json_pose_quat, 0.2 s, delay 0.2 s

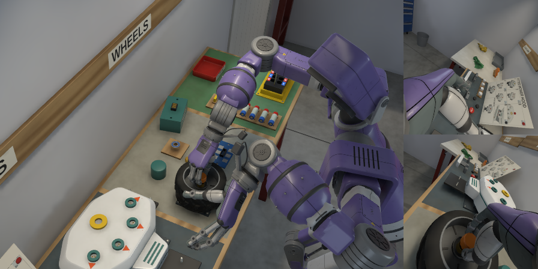R 482 76 970, 1 0 -100, 46 89 0, 26, tips 14 26 124, 24 67 126, 6 67 126, -10 42 56. L 457 441 1249, 86 14 -50, 31 -91 28, 96, tips 15 12 123, 21 -106 124, 4 -106 125, -13 -107 122. Base. Camera 369 1076 2149, 9 -71 -70, -98 -19 7
{"right": {"position": [0.482, 0.076, 0.970], "rotation": [0.005, 0.234, 0.972, 0.000], "gripper": 0.026, "thumb": [0.014, 0.026, 0.124], "index": [0.024, 0.067, 0.126], "middle": [0.006, 0.067, 0.126], "ring": [-0.010, 0.042, 0.056]}, "left": {"position": [0.457, 0.441, 1.249], "rotation": [0.042, 0.839, 0.207, 0.501], "gripper": 0.096, "thumb": [0.015, 0.012, 0.123], "index": [0.021, -0.106, 0.124], "middle": [0.004, -0.106, 0.125], "ring": [-0.013, -0.107, 0.122]}, "base": [0.000, 0.000, 0.000]}

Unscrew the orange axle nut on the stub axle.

{"right": {"position": [0.482, 0.077, 0.970], "rotation": [0.000, -0.098, 0.995, -0.003], "gripper": 0.011, "thumb": [0.015, 0.045, 0.119], "index": [0.023, 0.055, 0.122], "middle": [0.006, 0.058, 0.121], "ring": [-0.010, 0.042, 0.057]}, "left": {"position": [0.456, 0.441, 1.249]}}
